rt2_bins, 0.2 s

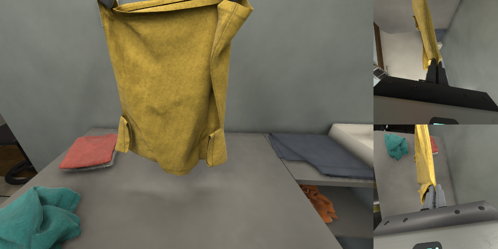R 470 29 1276, 27 56 -78, 89 17 42, 4. L 429 243 1274, 41 -70 -59, 89 18 42, 3. Base. Head 14 29. Camera 128 23 1206, 85 22 -48, 25 -97 0

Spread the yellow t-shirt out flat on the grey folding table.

0 125 127 128 127 129 127 242 125 127 128 128 130 129 255 128 128 128 128 128
